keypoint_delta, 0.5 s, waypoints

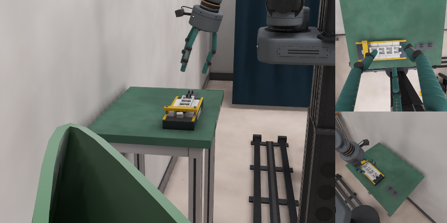R 74 324 1465, -29 95 10, -45 -22 86, 84. Camera 490, 0 31 95, 100 1 0

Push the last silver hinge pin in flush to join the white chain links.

done
